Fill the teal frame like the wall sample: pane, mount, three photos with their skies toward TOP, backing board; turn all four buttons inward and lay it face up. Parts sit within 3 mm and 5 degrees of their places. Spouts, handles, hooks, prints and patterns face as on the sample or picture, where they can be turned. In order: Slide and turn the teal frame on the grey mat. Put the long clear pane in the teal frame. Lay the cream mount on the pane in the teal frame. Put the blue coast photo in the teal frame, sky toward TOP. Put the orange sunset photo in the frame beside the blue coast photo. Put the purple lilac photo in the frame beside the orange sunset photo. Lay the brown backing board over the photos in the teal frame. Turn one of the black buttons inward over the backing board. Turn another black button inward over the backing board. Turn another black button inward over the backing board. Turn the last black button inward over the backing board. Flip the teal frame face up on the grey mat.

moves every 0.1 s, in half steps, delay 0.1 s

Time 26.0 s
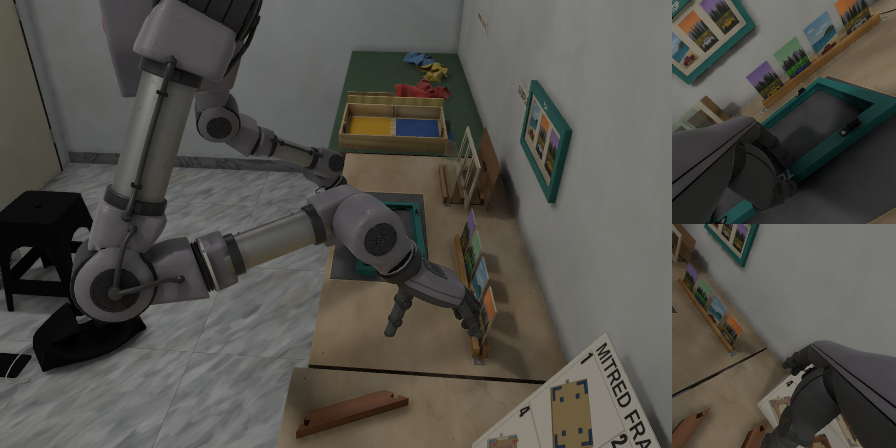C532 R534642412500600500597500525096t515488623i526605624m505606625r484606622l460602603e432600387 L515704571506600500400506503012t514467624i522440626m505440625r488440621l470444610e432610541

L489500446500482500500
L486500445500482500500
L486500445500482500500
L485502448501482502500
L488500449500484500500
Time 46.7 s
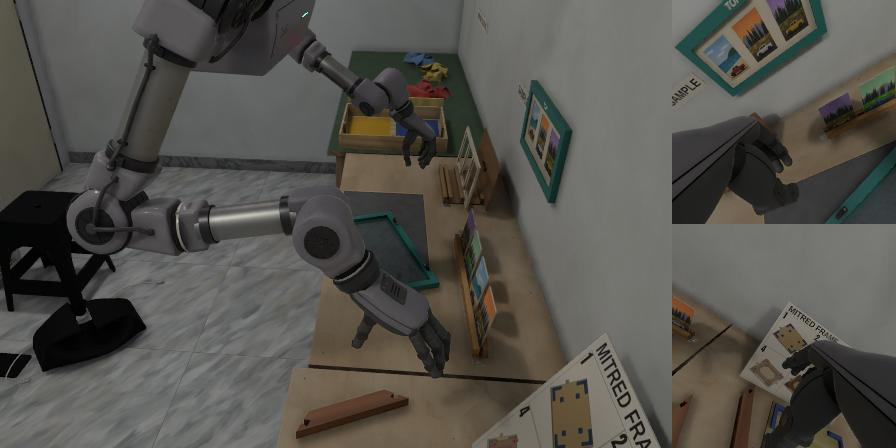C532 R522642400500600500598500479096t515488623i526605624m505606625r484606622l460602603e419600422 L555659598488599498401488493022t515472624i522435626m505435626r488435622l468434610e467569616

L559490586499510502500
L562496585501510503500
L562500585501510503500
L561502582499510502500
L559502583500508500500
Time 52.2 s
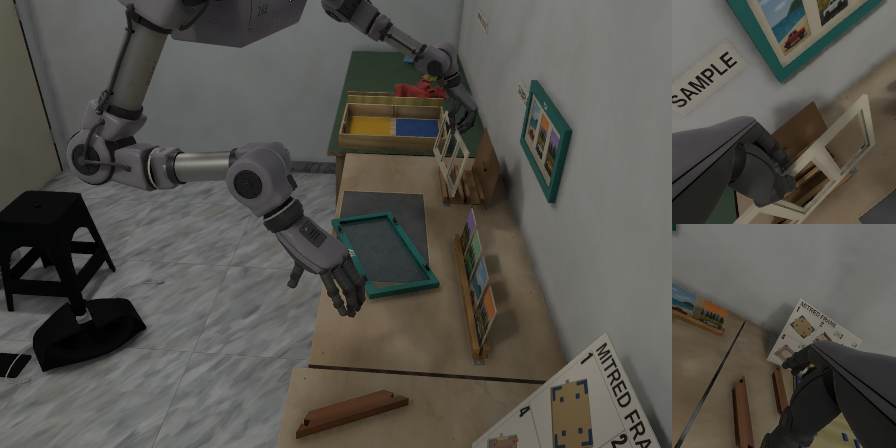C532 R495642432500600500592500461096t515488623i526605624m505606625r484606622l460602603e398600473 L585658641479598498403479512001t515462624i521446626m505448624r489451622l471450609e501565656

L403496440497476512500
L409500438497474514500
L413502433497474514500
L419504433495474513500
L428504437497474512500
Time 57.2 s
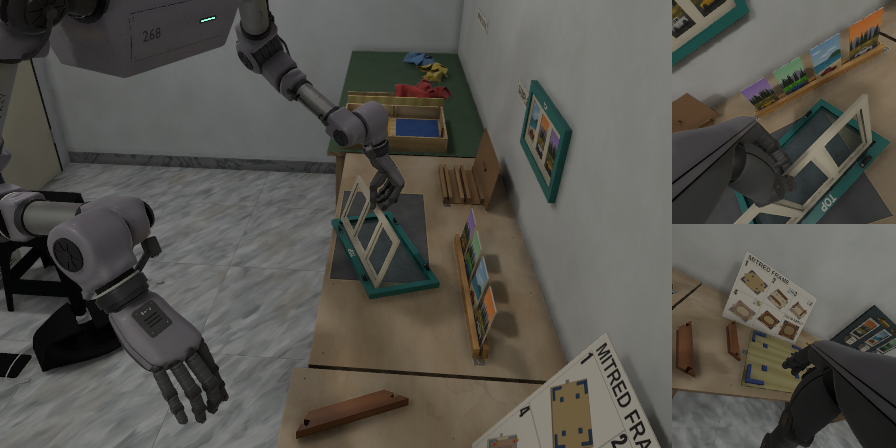C532 R448642383500600500586500449096t515488623i526605624m505606625r484606622l460602603e358600438 L525672555464593493407463493000t515462624i521446626m505448624r489451622l471450609e453586593

L496512507492500498500
L491510510
L490504506t501481492
L495502503
L500504502t501485495i499510496m500503498
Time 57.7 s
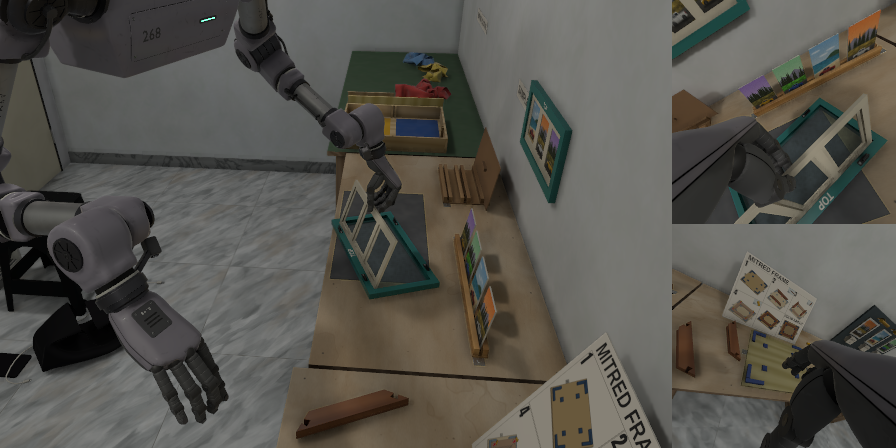C532 R448642383500600500586500449096t515488623i526605624m505606625r484606622l460602603e358600438 L523675556465593489407464494001t515462624i521446626m505448624r489451622l471450609e452585594

Lt500495499i500503499m500501500r500501500
L503502503t500501500i500499500m500499500r500499500
L507502506l500499500
L509504504i500499500m500499500r500499500l500498500
L509504504t500500499i500499500m500499500r500499500
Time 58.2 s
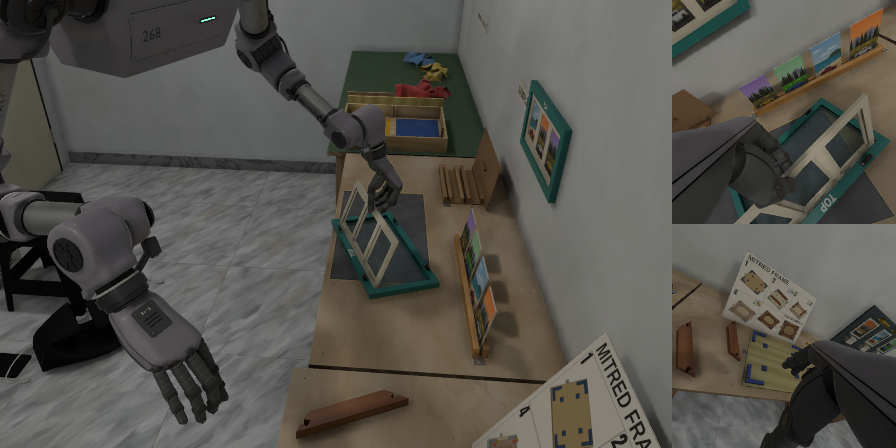C532 R448642383500600500586500449096t515488623i526605624m505606625r484606622l460602603e358600438 L525675557465593489407464494004t515464624i521444626m505447624r489450622l471449609e453585594

L509506504t500503500i500497500m500497500r500497500l499496500
L509506506t500507500i501491499m500492500r499492500l498493500
L509508504t500510500i501490499m500489500r499486500l497485500
L512510503502496499500t500511501i501489500m500487501r498483500
L514514501505490497500t500511500i501490500m500488501r499489499l497486500
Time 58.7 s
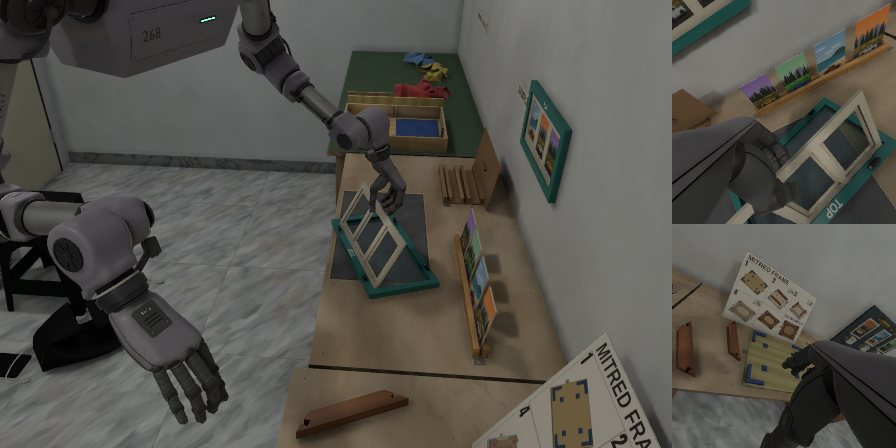C532 R448642383500600500586500449096t515488623i526605624m505606625r484606622l460602603e358600438 L528677558465593490407464493025t515474624i522433625m505435624r488436622l468435609e455587592

L516520502505488495500t500511500i501489500m500488501r499487500l498489500
L518526502505488495500t500511500i501487499m500489500r499488500l497487500
L516530502508488494500t500512500i501485499m500489500r499487500l497488500
L516534502509488490500t500507500m500492500r499491500
L516542500510486486500i500498500
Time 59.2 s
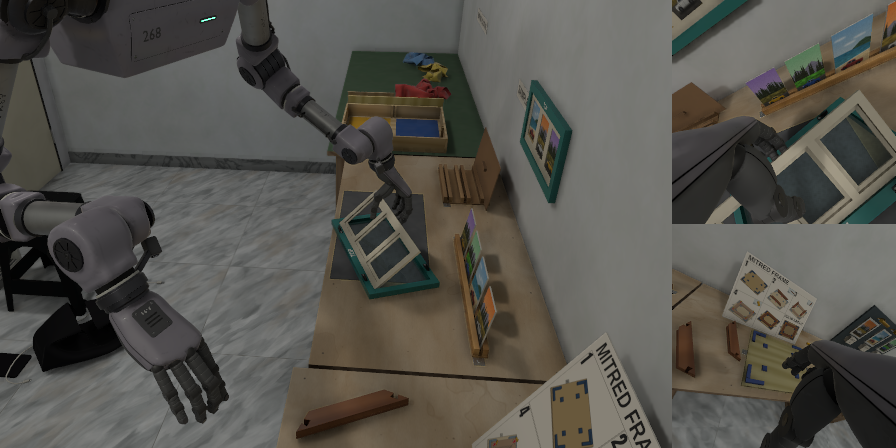C532 R448642383500600500586500449096t515488623i526605624m505606625r484606622l460602603e358600438 L532685559471595492407470481061t515490624i524413625m505417625r486417622l464416609e454595583

L518548500508488484500i500503501
L518550500506494483500
L516548502506498485500
L512542503505500489500
L508536502502500490500r500501499
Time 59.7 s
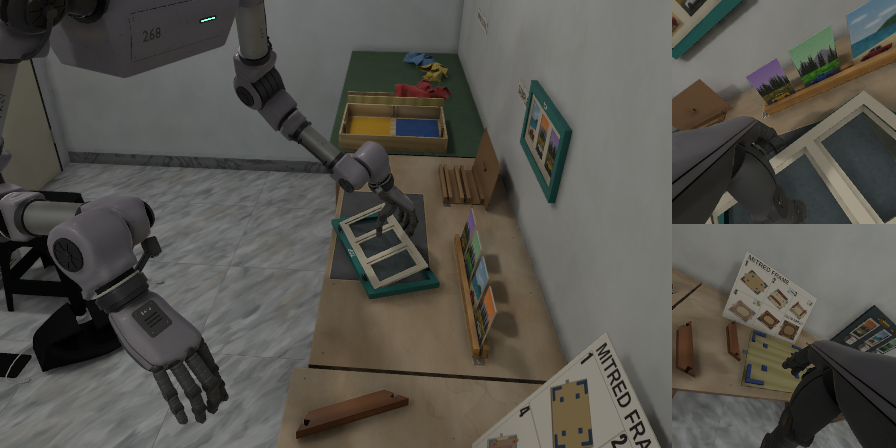C532 R448642383500600500586500449096t515488623i526605624m505606625r484606622l460602603e358600438 L537697559484599496405483474061t515491624i524415626m505416625r486415622l464416609e454602571

L503522503502500490500
L502508500502500490500
L504502501
L506500501
L507496504
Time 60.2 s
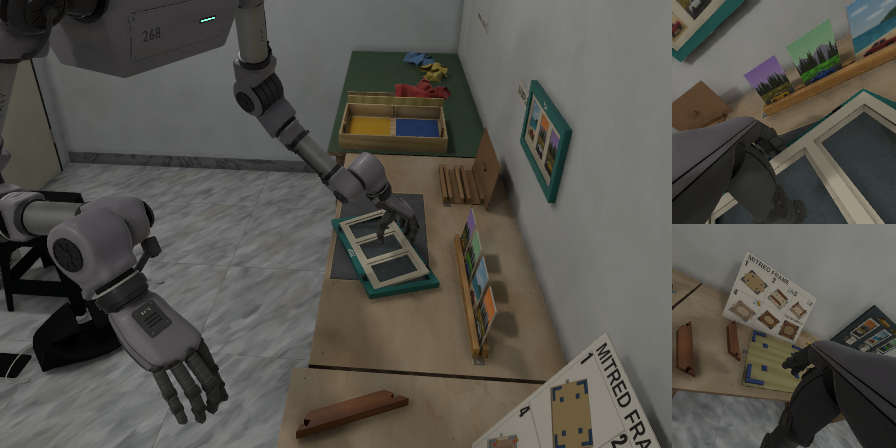C532 R448642383500600500586500449096t515488623i526605624m505606625r484606622l460602603e358600438 L539700560490599497404489474061t515491624i524415626m505415625r486415621l464416609e454603568

L505496503r500500501
L502496500
hold
hold
hold
L502488500
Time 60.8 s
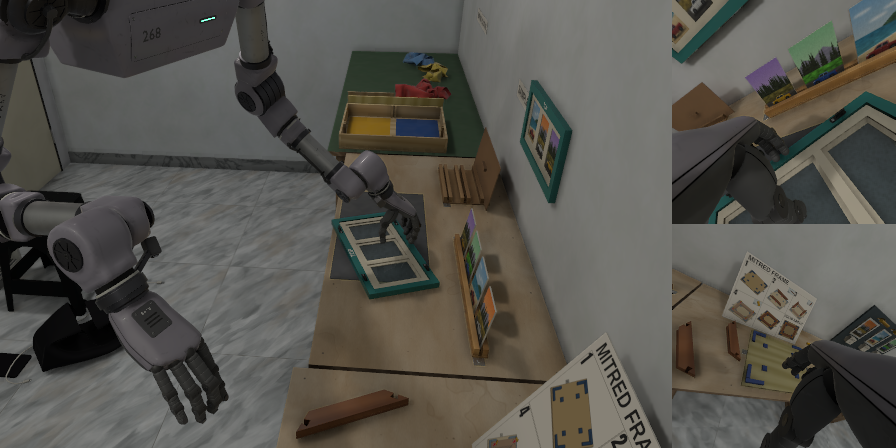C532 R448642383500600500586500449096t515488623i526605624m505606625r484606622l460602603e358600438 L539699560490599497404489474061t515491624i524415626m505415625r486415622l464416609e455603569

L502472500
L502460500
L502454500
L502460500
L502468500
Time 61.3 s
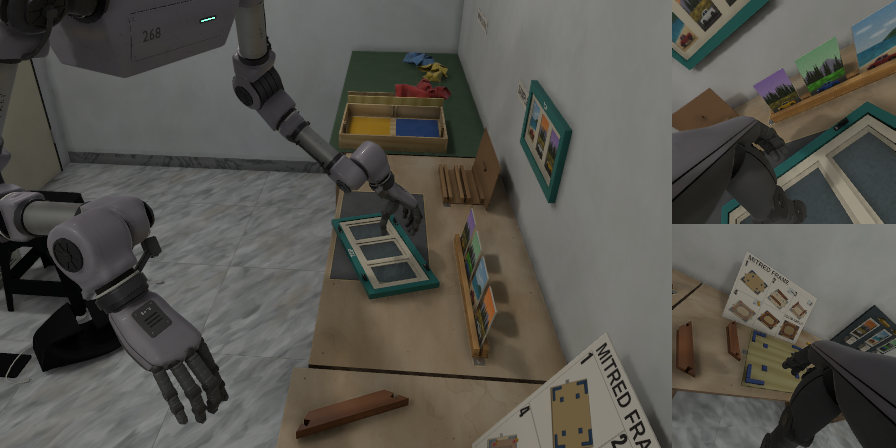C532 R448642383500600500586500449096t515488623i526605624m505606625r484606622l460602603e358600438 L540691560490599497404489474061t515491624i524415626m505415625r486415622l464416609e452600575

L500480500
hold
L500498500
hold
hold
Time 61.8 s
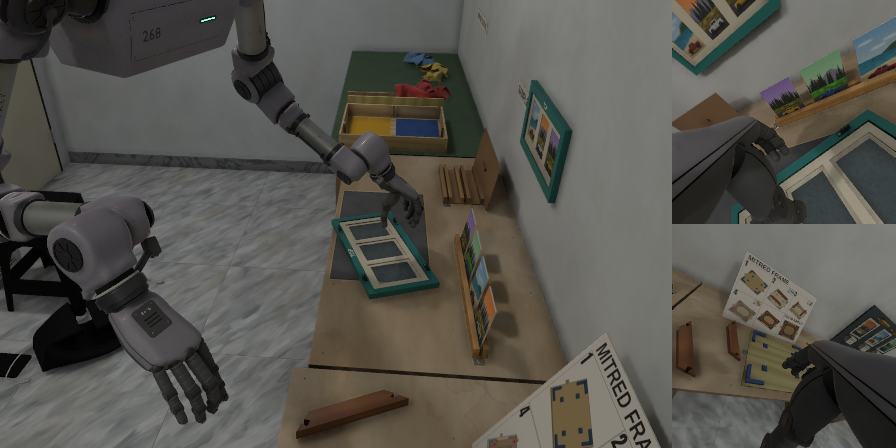C532 R448642383500600500586500449096t515488623i526605624m505606625r484606622l460602603e358600438 L540687560490599497404489474061t515491624i524415626m505415625r486415622l464416609e452598577

hold
Li500499500
Lt500505501i501494501m500497500r501507498l500501500
Lt500512501i501486501m500490501r502527488l504518499
Lt500518499i501485499m500483500r503539469l508539485
Lt500516498i501487498m500482500r502535455l508544461
Lm500488499r501517459l504526453
hold
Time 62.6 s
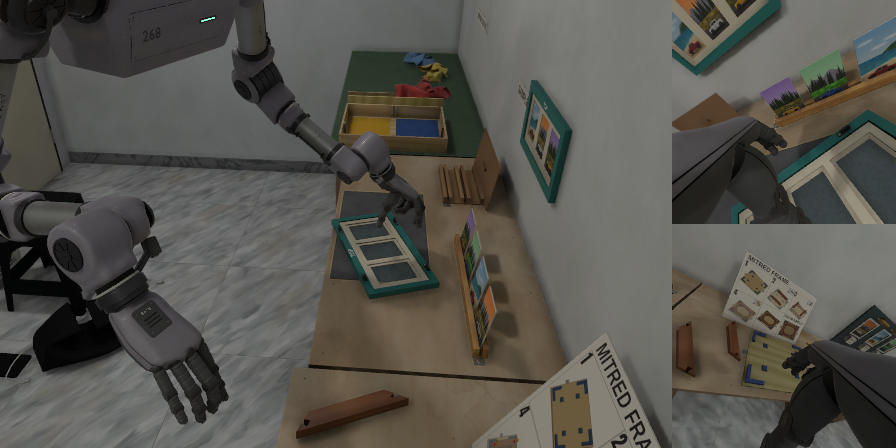C532 R448642383500600500586500449096t515488623i526605624m505606625r484606622l460602603e358600438 L540687560490599497404489474096t515511623i526397625m505396626r489459582l473462582e452599577

Ll500500489
Lr500500497l500499497
L502492492500502500500t500497501i499506501m500504500
L506480477500506500500t500493502i499509501m500507500
L513466458500512502500t500490501i499511500m500510500
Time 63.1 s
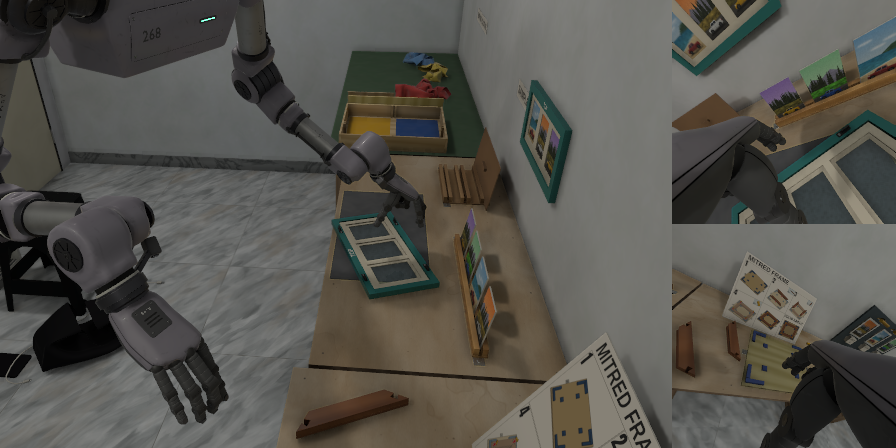C532 R448642383500600500586500449096t515488623i526605624m505606625r484606622l460602603e358600438 L540686559490599497404489475096t515511623i525399625m505396625r489460566l473463560e452599577

L519454439500516502500t500489501i499510500m500510500
L529450427500518502500t500489500i499510500m500511500
L537450417499520504500t500490500i499510500m500511500
L548456415499520504500t500490500i499511500m500511500
L557464413499520504500t500490500i499511500m500511500
